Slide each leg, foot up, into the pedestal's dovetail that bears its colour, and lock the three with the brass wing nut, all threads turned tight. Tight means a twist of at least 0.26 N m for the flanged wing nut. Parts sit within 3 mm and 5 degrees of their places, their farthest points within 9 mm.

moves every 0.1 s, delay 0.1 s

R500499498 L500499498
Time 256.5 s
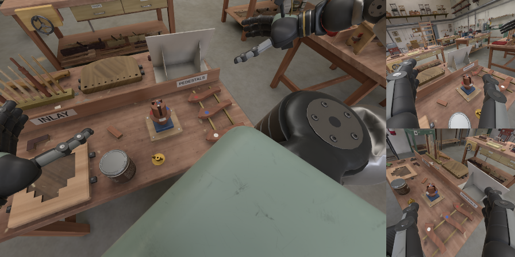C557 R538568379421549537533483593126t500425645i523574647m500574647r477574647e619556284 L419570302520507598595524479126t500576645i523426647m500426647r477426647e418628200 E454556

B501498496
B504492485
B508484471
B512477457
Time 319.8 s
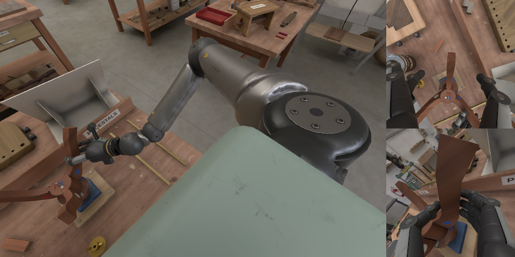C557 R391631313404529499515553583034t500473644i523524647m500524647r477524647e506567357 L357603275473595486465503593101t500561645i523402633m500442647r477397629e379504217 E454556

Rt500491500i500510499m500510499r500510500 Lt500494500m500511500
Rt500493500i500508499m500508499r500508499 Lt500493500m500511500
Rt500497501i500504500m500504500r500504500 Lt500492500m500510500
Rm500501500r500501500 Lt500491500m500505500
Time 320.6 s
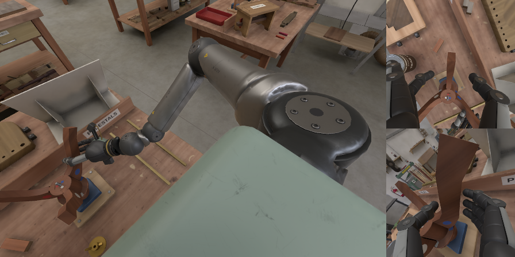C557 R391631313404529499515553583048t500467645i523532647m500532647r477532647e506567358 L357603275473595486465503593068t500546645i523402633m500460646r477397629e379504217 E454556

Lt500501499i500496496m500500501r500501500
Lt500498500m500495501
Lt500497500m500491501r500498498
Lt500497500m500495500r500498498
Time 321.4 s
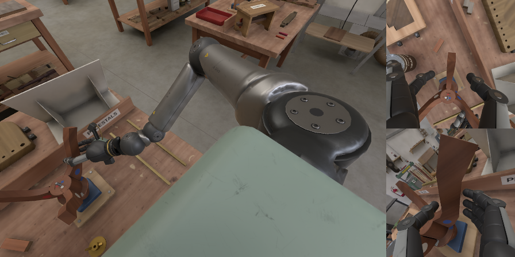C557 R393631313404530499515553583048t500467645i523532647m500532647r477532647e507566358 L357602275473595486463503593063t500542645i523403634m500461647r477401633e379504217 E454556

R540485506501501499500 L503485488503490499500e501493488
R547479513501503497500 L505480485505485499500e505486485
R544475520501504495500e554480512 L506478483505483499500e505486481
R540473526502505493500e562482508 L506480481505482499500e501492480
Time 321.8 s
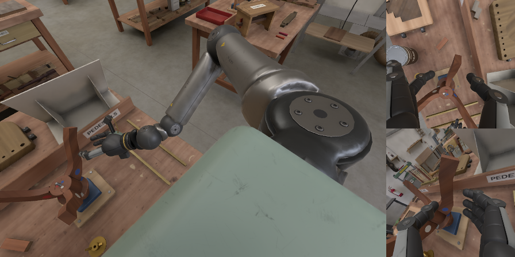C557 R411623319406534503521551583048t500467645i523532647m500532647r477532647e526559363 L358595269477597487445498583063t500542645i523403634m500461647r477401633e380498209 E454556

R537474530502506493500e561480503 L506484481505482498500e500495479
R536474531502506492500e557476498 L505488482505481498500e503492481
R536475531502506492500e557479493 L506493483505481498500e503494482
R536477531503507492500e552482489 L508498483505482498500e498501481
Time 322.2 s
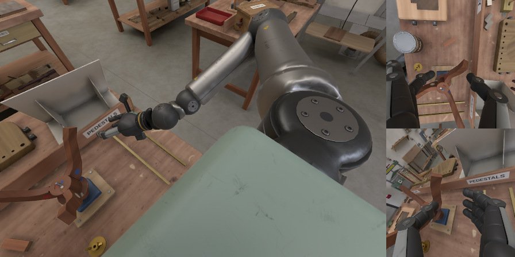C557 R427612332411544512534546582048t500467645i523532647m500532647r477532647e553550362 L360590262483598489423494564063t500542645i523403634m500461647r477401633e381495199 E454556

R536479530503507492500 L509503482505482498500e495507481
R533480528502506492500 L509509483504482498500
R532482529502506492500 L509515483504481498500
R532484529502506492500 L510521484504481497500
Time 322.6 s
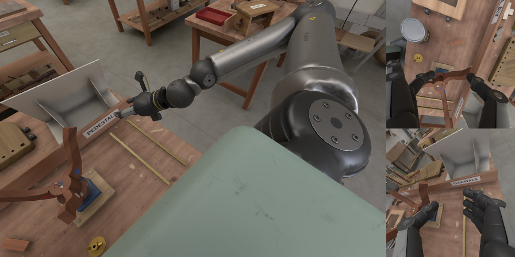C557 R443603345418553522547538580048t500467645i523532647m500532647r477532647e572544355 L364593255488599492408492539063t500542645i523403634m500461647r477401633e378499190 E454556

R533486528502506492500 L510526485504481497500
R534486530502506492500 L511530485504482498500
R535487531503506492500 L512534485504482498500
R537488532503507492500 L512537485504481497500
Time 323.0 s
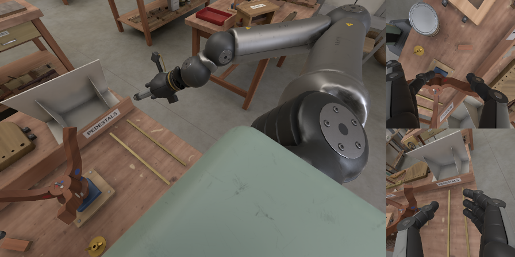C557 R458598359427561531558530576048t500467645i523532647m500532647r477532647e585546347 L369606248493600495401494512063t500542645i523403634m500461647r477401633e373509182 E454556

R538489534502507491500 L512541486504481497500
R537490534502507491500 L512542487503482497500
R534491531503507492500 L511540488503484497500e491532490
R526493523502505493500 L509530491502488498500e492530490
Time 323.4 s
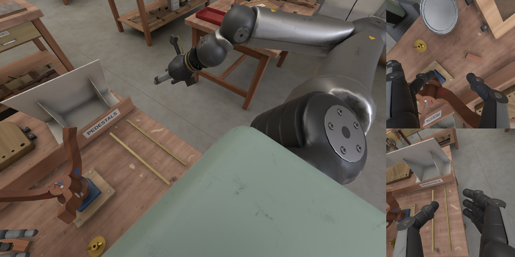C557 R475594373439568540569520570048t500467645i523532647m500532647r477532647e593549341 L374624243499600498401499484063t500542645i523403634m500461647r477401633e369522177 E454556

R516496513501503496500 L506518493501492499500e496518495
R507498506501502498500 L503508497501496500500e498509497
R503499501 L501502499
hold
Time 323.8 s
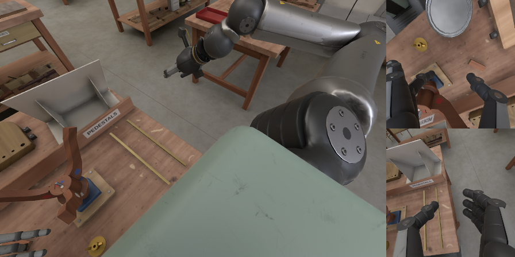C557 R479593377443570543571516568048t500467645i523532647m500532647r477532647e594550340 L376630242500600500403499476063t500542645i523403634m500461647r477401633e367527175 E454556

R500499499
hold
B497497502
B490487509
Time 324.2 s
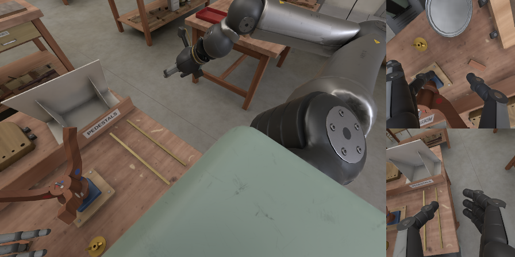C557 R480593377443570543571516568048t500467645i523532647m500532647r477532647e594549340 L376630242500600500403500477063t500542645i523403634m500461647r477401633e368527175 E454556

B480475518
L506497499 B472465524
B470462525
B473465522
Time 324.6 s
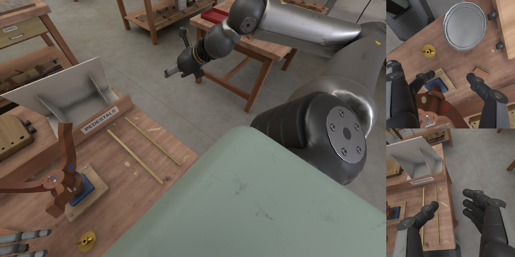C556 R480593377443570543572516568048t500467645i523532647m500532647r477532647e594550340 L376630242499600500403499477063t500542645i523403634m500461647r477401633e367527175 E454556

B480474517
B490488508
hold
hold
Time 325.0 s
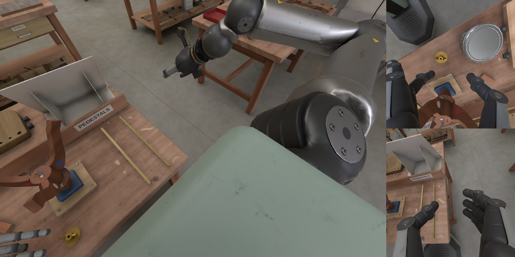C557 R478593377443570543571517568048t500467645i523532647m500532647r477532647e591549340 L374630241499600499403499477063t500542645i523403634m500461647r477401633e366528174 E454556

hold
hold
hold
hold
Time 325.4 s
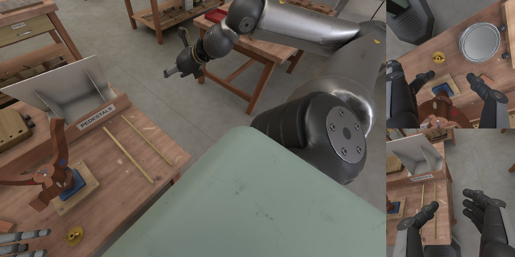C557 R480593377443570543572516568048t500467645i523532647m500532647r477532647e594549340 L376630242500600500403499477063t500542645i523403634m500461647r477401633e368528175 E454556

hold
hold
hold
hold
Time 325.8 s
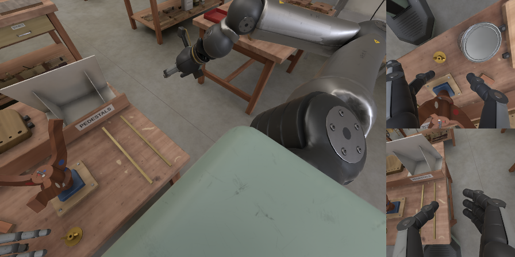C557 R479593377443570543571516568048t500467645i523532647m500532647r477532647e593549340 L376630242500600500403499477063t500542645i523403634m500461647r477401633e368527175 E454556

E511499
E534496
E565493
E597489
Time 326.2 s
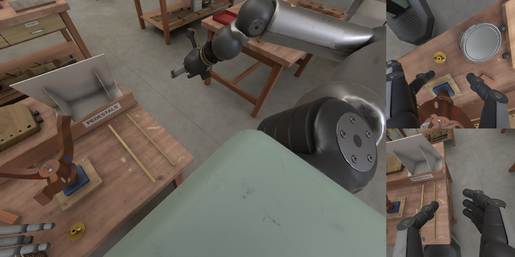C556 R497593378449570549579516559048t500467645i523532647m500532647r477532647e605550327 L378630256499600500401499489063t500542645i523403634m500461647r477401633e361528191 E461555

E623487
E643485
E654483
E654483
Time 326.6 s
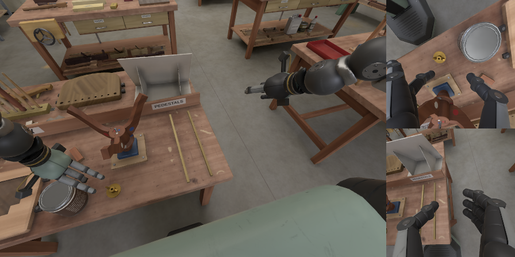C552 R576595352484570569599516506048t500467645i523532647m500532647r477532647e639551250 L410631315499600500411499545063t500542645i523403634m500461647r477401633e360529269 E494552

E643484
E624487
E596490
E562493
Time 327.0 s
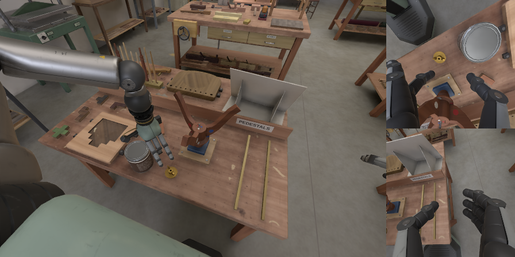C549 R628596287524570567586516452048t500467645i523532647m500532647r477532647e626552168 L468632347499600500449499586063t500542645i523403634m500461647r477401633e402530335 E527548

hold
hold
hold
hold
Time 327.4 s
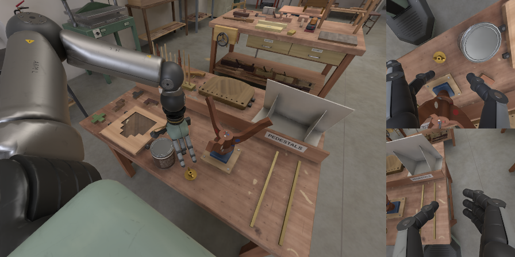C548 R634596272531570564580516442048t500467645i523532647m500532647r477532647e619552153 L481633349499600500459499591063t500542645i523403634m500461647r477401633e414530344 E533548

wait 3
L501502498
L503508497
L507520494e512514508
L512531491e519521512
